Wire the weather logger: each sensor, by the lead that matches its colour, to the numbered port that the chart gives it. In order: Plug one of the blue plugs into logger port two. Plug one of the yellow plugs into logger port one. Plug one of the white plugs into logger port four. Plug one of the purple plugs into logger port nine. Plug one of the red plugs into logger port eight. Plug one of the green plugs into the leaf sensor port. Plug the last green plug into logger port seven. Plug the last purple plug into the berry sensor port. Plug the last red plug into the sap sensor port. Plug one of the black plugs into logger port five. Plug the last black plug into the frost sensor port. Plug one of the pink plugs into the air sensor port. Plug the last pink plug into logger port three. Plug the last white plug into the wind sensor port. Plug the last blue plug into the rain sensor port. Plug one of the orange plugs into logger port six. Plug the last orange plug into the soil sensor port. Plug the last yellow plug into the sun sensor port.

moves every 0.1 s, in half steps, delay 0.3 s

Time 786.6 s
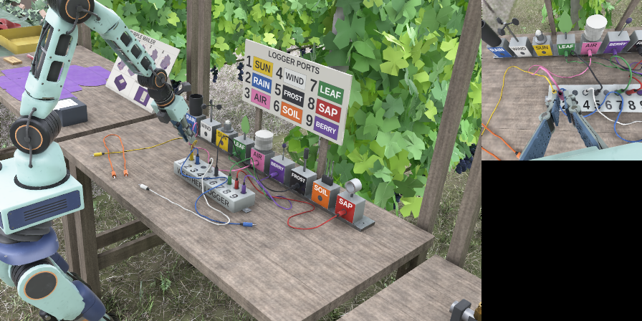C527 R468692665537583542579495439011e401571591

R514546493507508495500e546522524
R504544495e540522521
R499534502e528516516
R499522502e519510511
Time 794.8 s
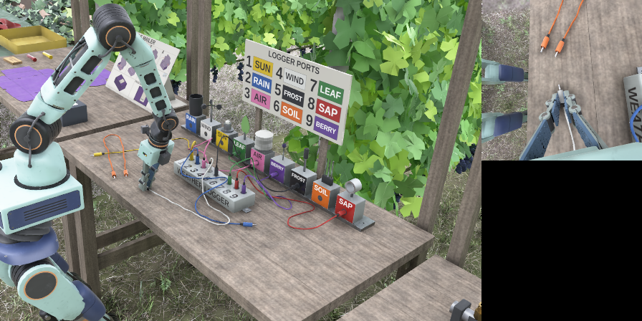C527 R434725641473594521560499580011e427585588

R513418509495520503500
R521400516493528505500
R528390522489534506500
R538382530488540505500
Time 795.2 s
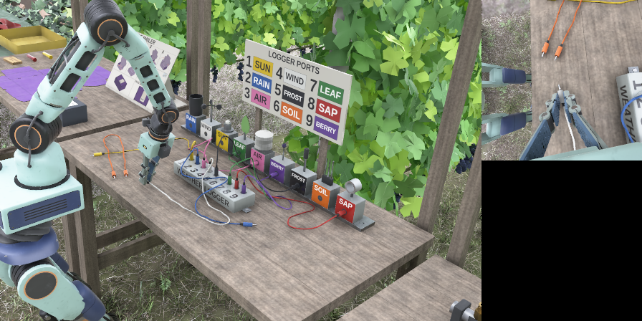C527 R435717642473594521564501577011e421580587

R545386539488542505500
R550388549488544505500
R555400559489542504500
R559410572489544501500
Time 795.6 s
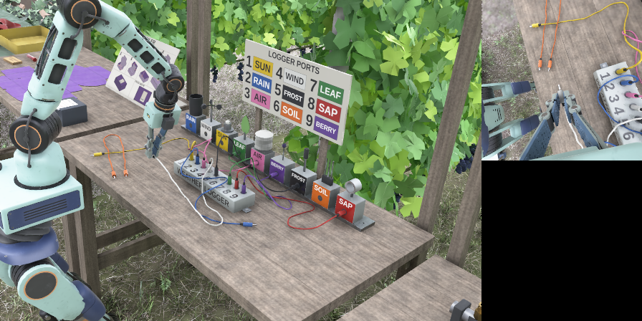C527 R441694646476595520581508559011e405572589

R558426585489544501500
R554444597490542499500
R549466609490544496500
R541490618491544495500
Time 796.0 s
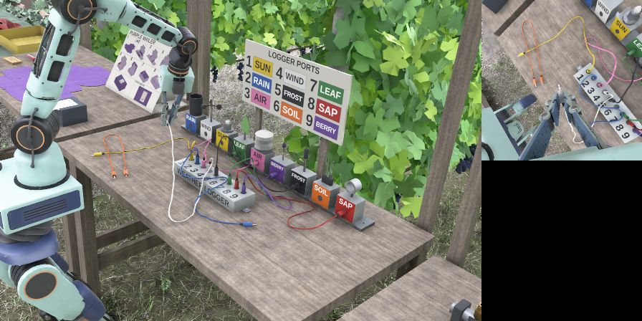C527 R452671659480596518595514528011e403572593

R529516618494544492500
R521538619495544490500
R511556615498544487500
R505574610499544486500
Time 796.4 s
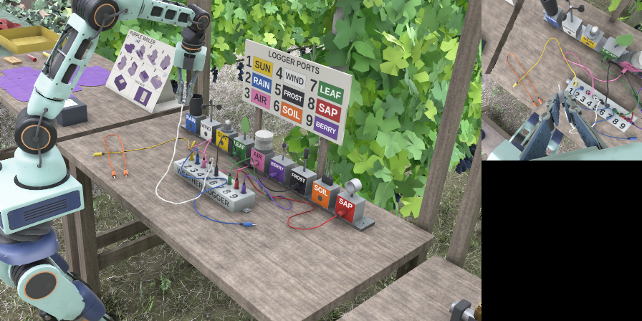C527 R462663682487598515599514495011e414579606

R498588599502542486500
R493598590506542484500
R494606577510540482500
R493610566513538482500
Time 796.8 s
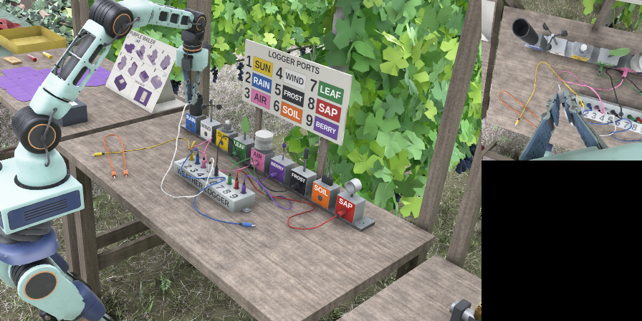C527 R465674706499599514593506463011e418589624

R497612556516534485500
R500604545515526486500
R505584531511518491500
R507564519508512494500
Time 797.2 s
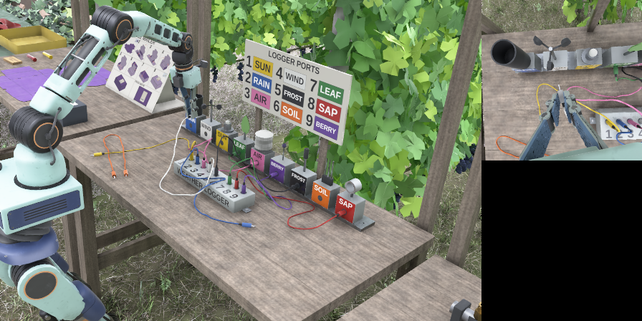C527 R463696723515597517577499437011e414597639

R508542512505508497500
R508524507
R505510504501500498500
hold
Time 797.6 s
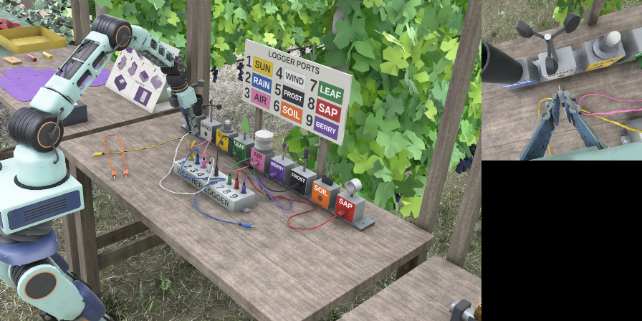C527 R464714731525594522567500425011e412604648

hold
hold
R504500498
R508500499
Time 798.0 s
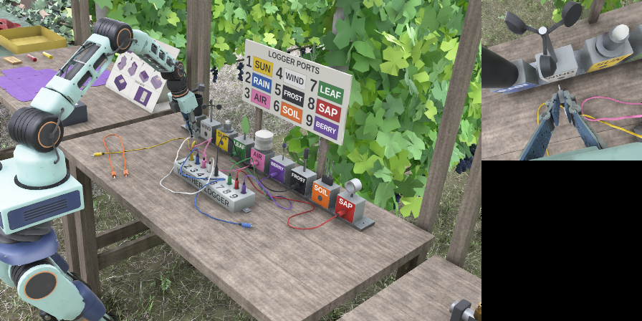C527 R465717732526594523565500424011e412606650

R514500499499500502500
R517500499
R516500503
R515500507
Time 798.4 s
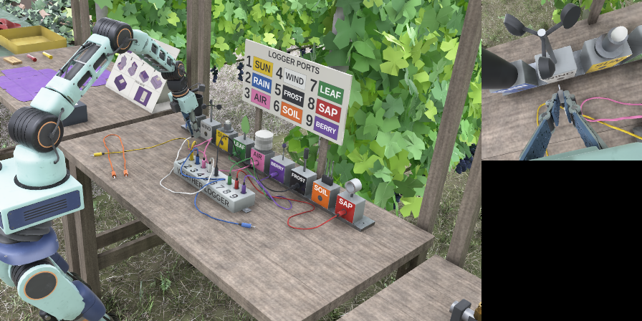C527 R466717732526594523566500425011e412607650

R515498510
R515498510501500498500
R517496514503500497500
R523494520504500495500
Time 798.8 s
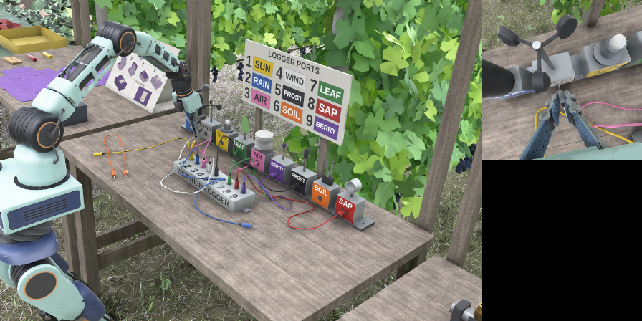C527 R470717733526594522566500425011e415609650

R524494521505500494500
R529492525508500494500
R527492524508500494500
R526492522
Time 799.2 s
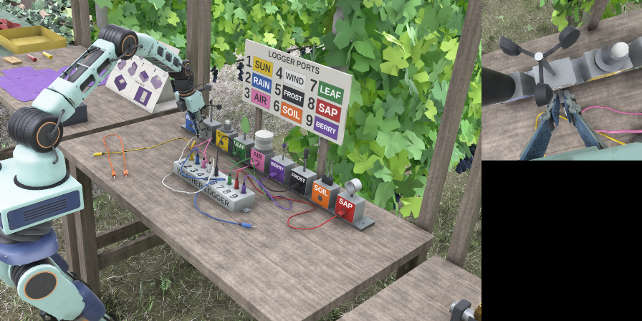C527 R471717734526594521566499424011e416612651

R523494520
R521494518
R515496513505500494500
R509498508503500497500
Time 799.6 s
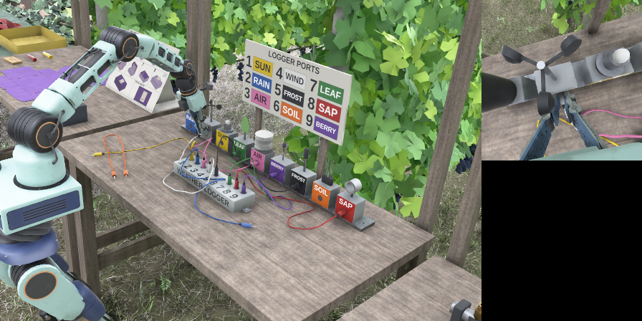C527 R473717736526594522565500424011e416613652

R508498507
hold
hold
R502498501501500498500
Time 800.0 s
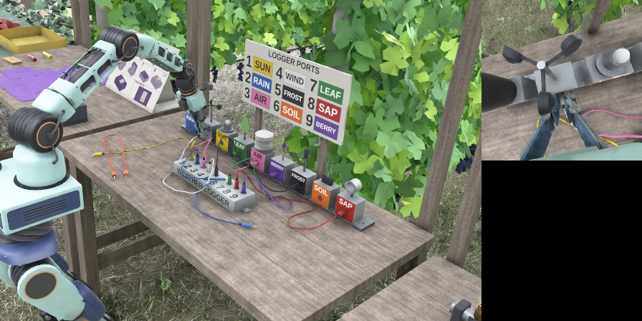C527 R473717736526594522566500424011e416613652

R497500497500500500500
hold
R495500496500500500511
hold
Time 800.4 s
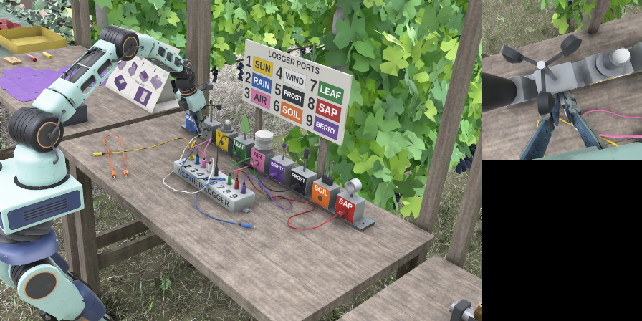C527 R473717736526594522566500424011e416612651

hold
R499498502
hold
R498492499
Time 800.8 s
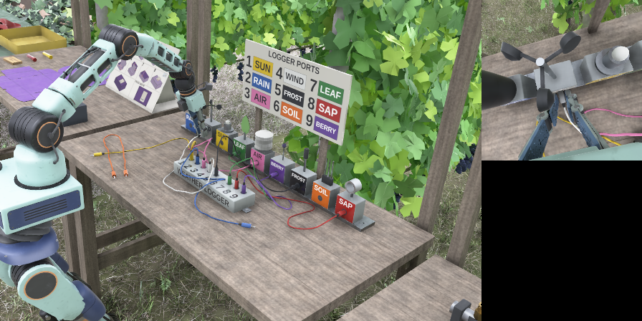C527 R472717735526594522566500425022e416612651

R497484497
R495468490499500502500
R495452485499502502500
R498434475497506500500
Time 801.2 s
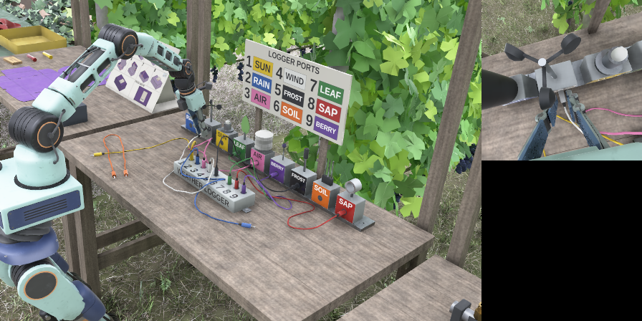C527 R472716735526594522566500424022e415611651

R502426462496508502500e495456466
R509428444495512506500
R521438428495516506505
R525458413495518506500
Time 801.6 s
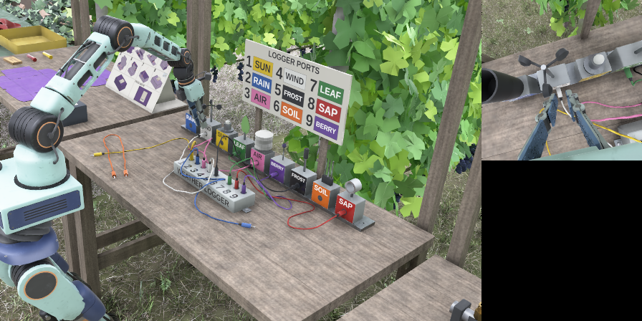C527 R471704731527594520564499423022e413604647

R527476402496520505500
R532488390495520503500
R533496389496520505500
R535500387497520503500
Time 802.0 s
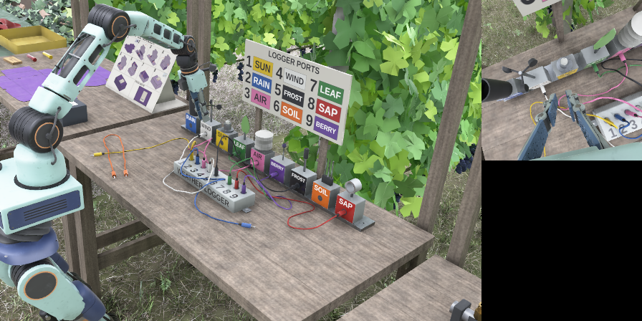C527 R476692714525596514554499416022e413594637

R533500386499520502500
R532500384499520502500
R533500386499520502500
R533500389498520499500
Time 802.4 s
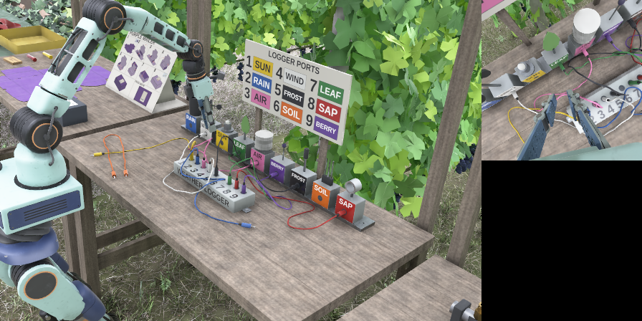C527 R483692689525596509540498409027e412586626

R533500386498520499500
R532498387500520497500
R533500389500520497500
R533500386500520497500
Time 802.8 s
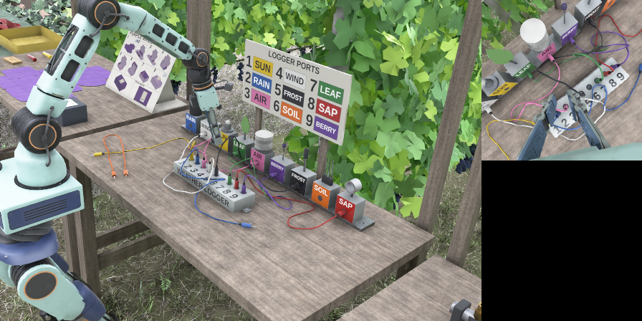C527 R491691664526596505526498403027e411581616

R535498387501520498500
R532498387500520497500
R533502389500520497500
R531508392500520497500
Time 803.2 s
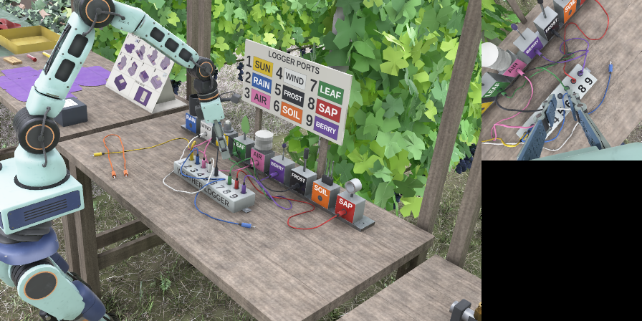C527 R498691639528596502511499401027e411578608

R531518397500520494500
R528536407500520494500
R523552422500518494500
R518558439498516496500
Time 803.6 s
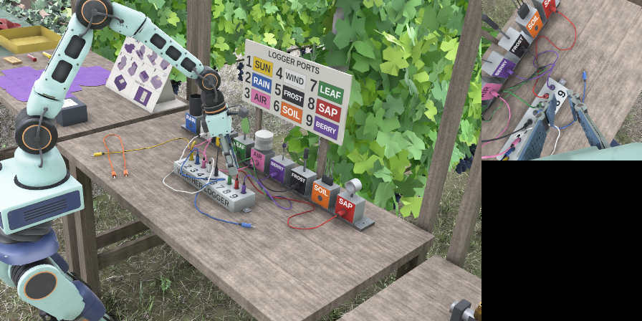C527 R505692615531595498496499400027e412577601

R512556455500512497500
R509542471500508497500
R504528483500506497500
R501514493
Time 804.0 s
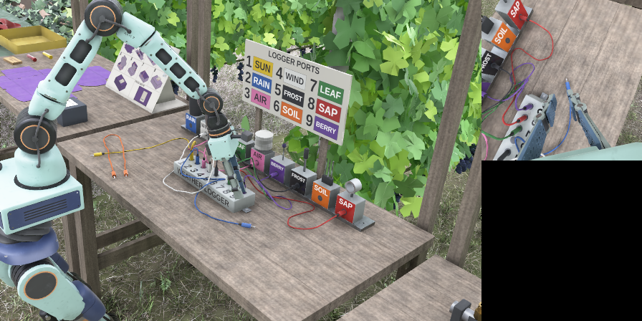C527 R510704599533594494483500402027e419580598

hold
hold
hold
hold
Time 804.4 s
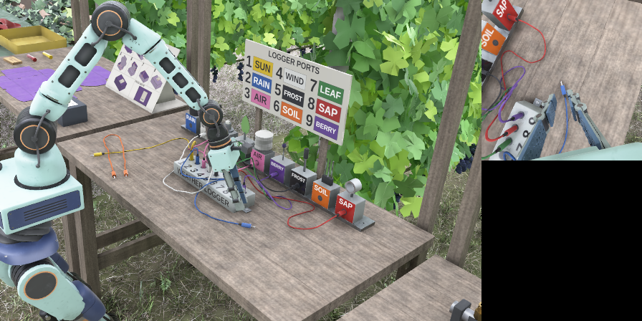C527 R511709595534594493479500402027e424583598

R501508498
R505520497
R512534495
R517546493500500503500
R515548495
R511546496
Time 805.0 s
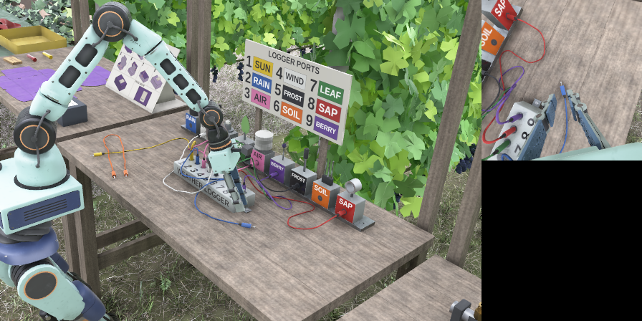C527 R512711595534594493479500402027e425584598

R505536497
R503524500
R500516500
R500508500500500500472
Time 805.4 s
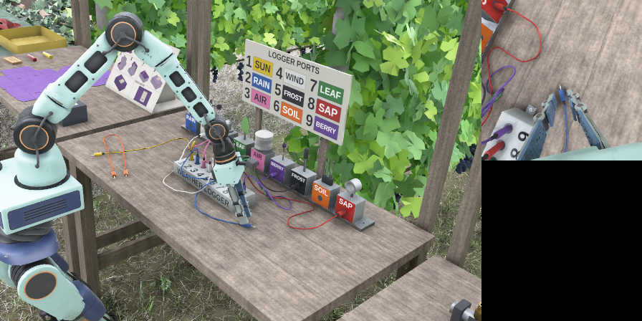C527 R515721594532594493479500402027e433591599

hold
hold
hold
hold
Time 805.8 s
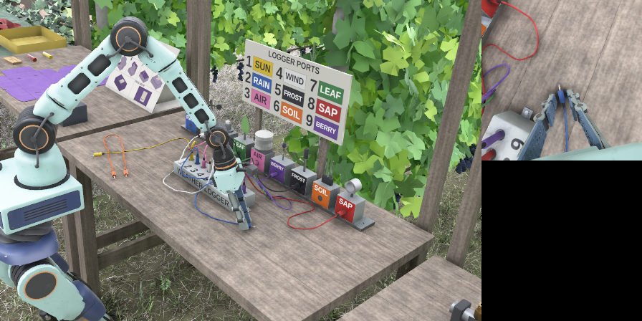C527 R515725594533594493479500402026e435593599

hold
R500498500
R500490500
R499480502
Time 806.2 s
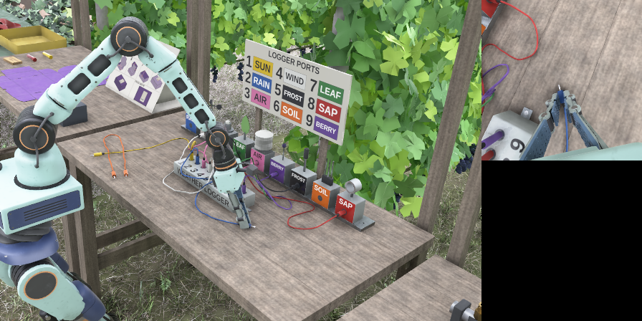C527 R515725594533594493479500402012e435593599

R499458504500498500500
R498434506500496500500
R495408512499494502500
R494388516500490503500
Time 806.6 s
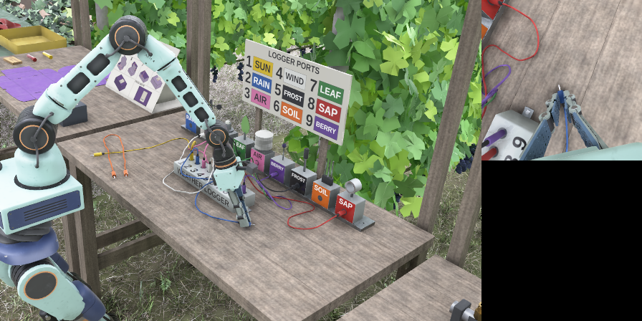C527 R515723594533594493479500402011e434592599

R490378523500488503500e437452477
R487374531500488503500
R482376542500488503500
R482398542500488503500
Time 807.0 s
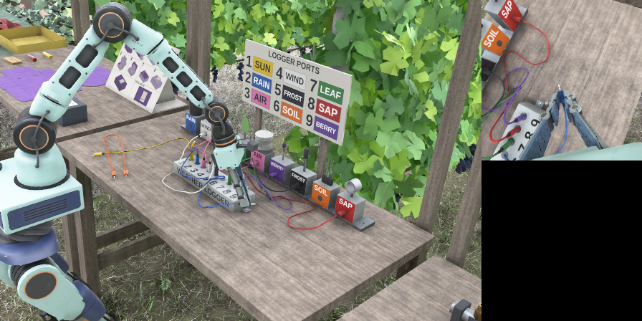C527 R514704596533594494484500401013e423583597

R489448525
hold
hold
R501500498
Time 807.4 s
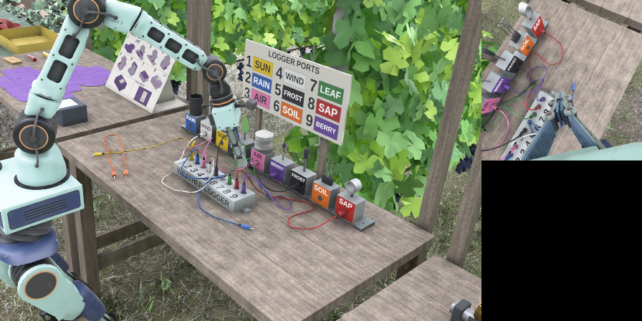C527 R510678604532595497493500400000e409574594

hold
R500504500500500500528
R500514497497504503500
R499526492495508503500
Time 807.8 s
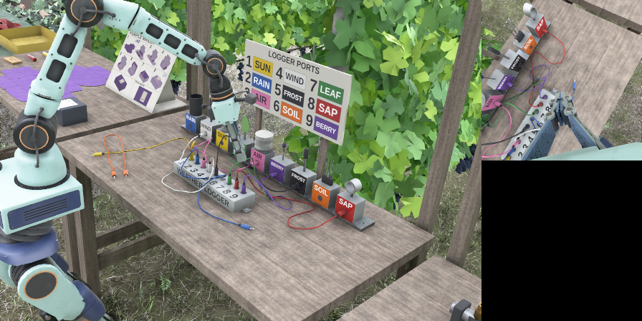C527 R510677605531595498494499400000e409574594

R502548483493514505500
R501568477493520505500
R504588471494528500500
R501594469498530496500
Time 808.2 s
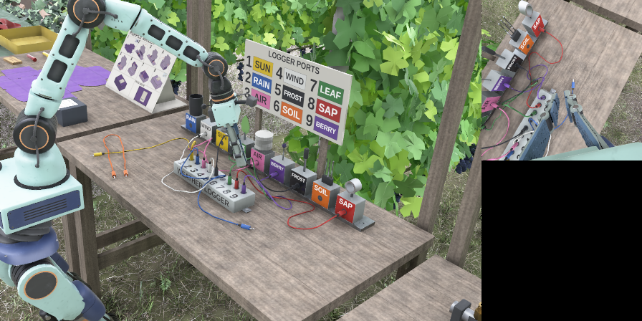C527 R510679604530595495491497400022e411575595

R499588470502526491500
R503572476505520488500
R502548483505514491500
R501528490505508494500
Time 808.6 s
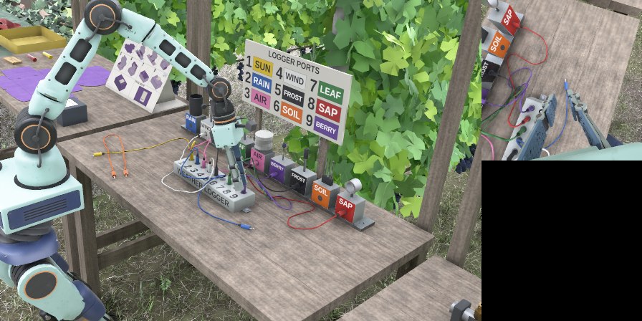C527 R510697598527595486472494404028e420581600

R500514494
hold
hold
hold
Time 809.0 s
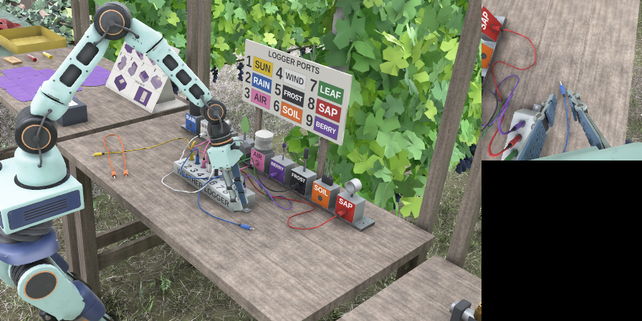C527 R511709594531594486461500408028e424584602

R504506498
R508518497
R512534495
R517544493
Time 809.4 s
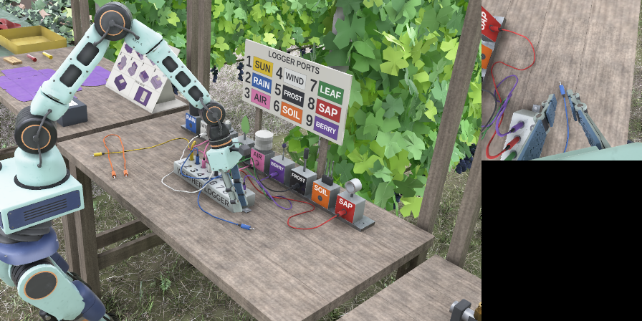C527 R511710594532594487461500408028e424584602

R515546495
R511542496
R504534498
R501524498
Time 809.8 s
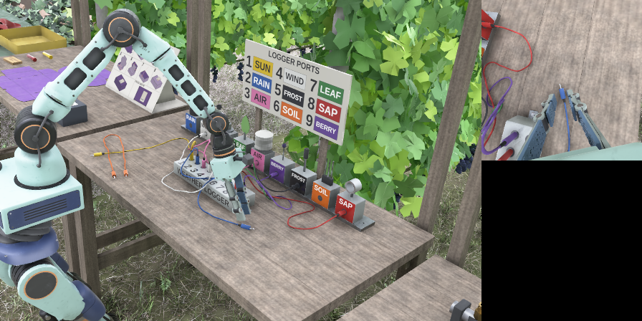C527 R514718593532594487461500408028e429588602

R500514500
R500508500
hold
hold
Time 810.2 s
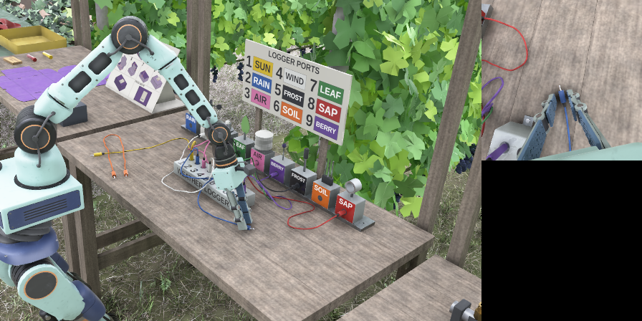C527 R515724592532594487461500408028e434593603

R500500500502500501472
hold
hold
hold
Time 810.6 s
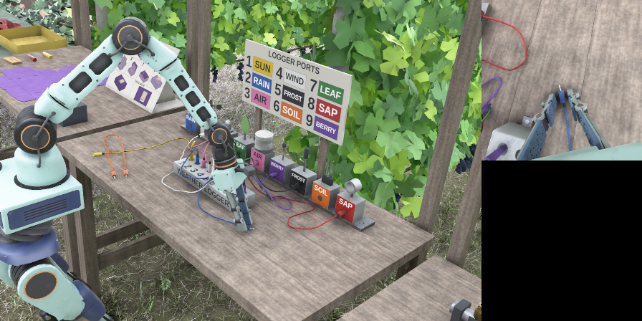C527 R515725592532594487461500408028e435594603

hold
hold
hold
hold
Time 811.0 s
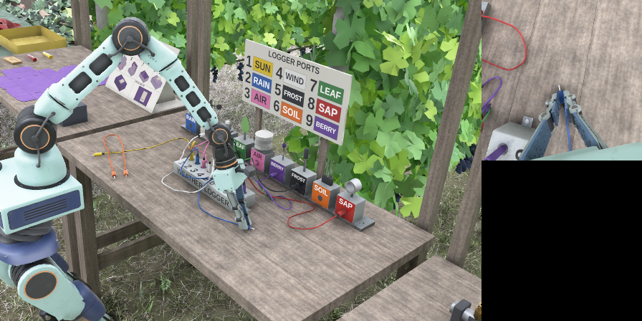C527 R515725592531594487461500408012e435594602

R500490500
R500478500498498499500
R497456503500496500500
R495434506500496500500
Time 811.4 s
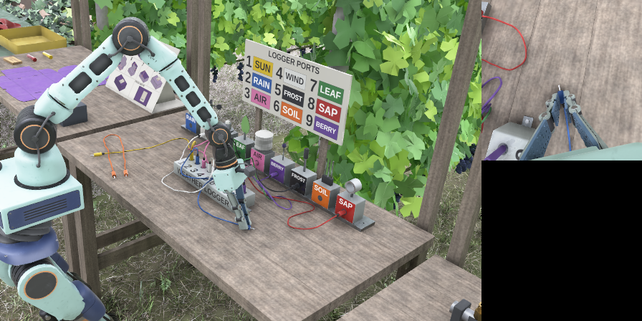C527 R515725592531594487461500408011e435594602

R495408509499492502500
R493390515500488503500
R489378522500486503500
R485374532500484503500
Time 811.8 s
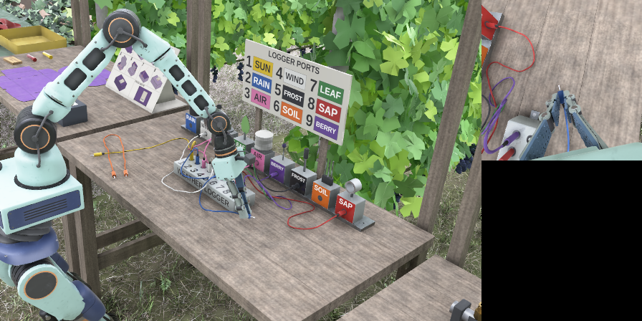C527 R514713593532594488464500407011e430588601

R480374544497484503500
R477382551499486504500
R474384560500484503500
R471390567499484502500
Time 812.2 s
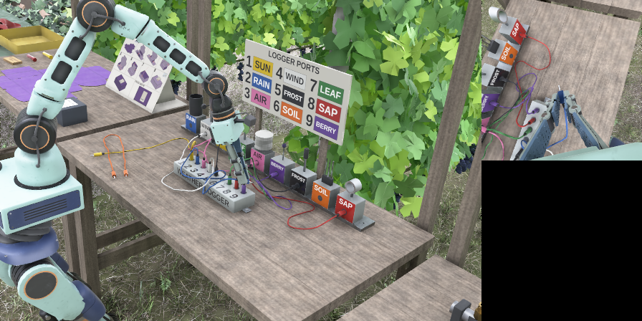C527 R511686599532594491475500403011e415578597

R467398577499484502500
R465404583499484504500
R460410592500484503500
R457420598499484502500
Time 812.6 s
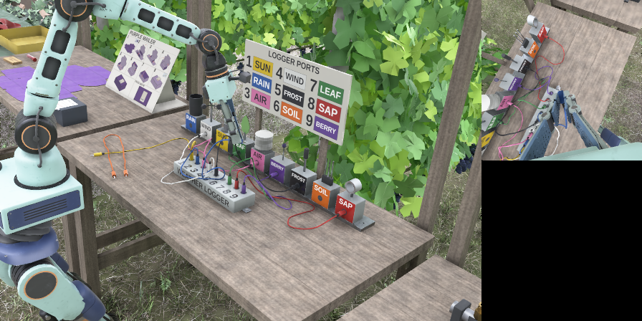C527 R505661613532595494486499401011e402571596

R455428604499484502500
R455440607500484503500
R453448612502484501500
R451458614500484500500
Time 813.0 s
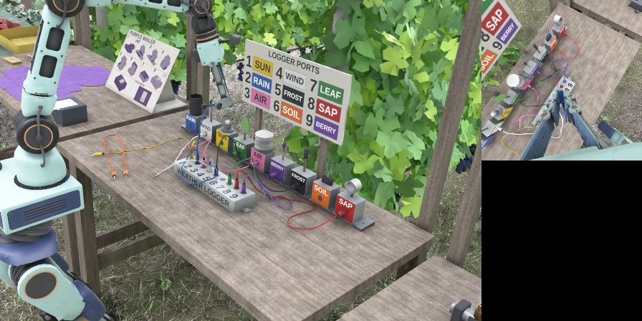C527 R495642633531595497499497400011e395569597

R447470621500484500500
R449482623502484501500
R450494621502484501500
R448502624502482501500
